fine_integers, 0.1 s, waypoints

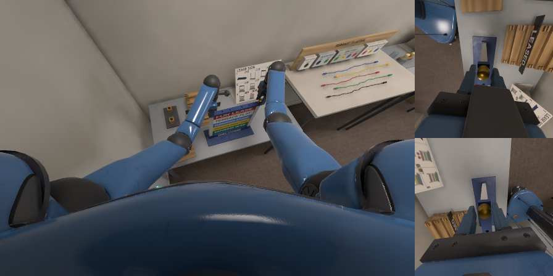R 671 -356 351, 0 0 -100, -94 -34 0, 37. L 587 -38 351, 0 0 -100, 99 11 0, 37. Base. Camera 92 -2 1039, 43 -1 -90, -3 -100 0
67105,-35590,35115,25673,-18106,-26,3684,58744,-3773,35128,-20907,-23432,80,3686,0,0,0

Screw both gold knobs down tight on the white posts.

67073,-35583,35087,27942,-14331,-41,3684,58659,-3747,35211,-17420,-26138,79,3686,-7,8,1
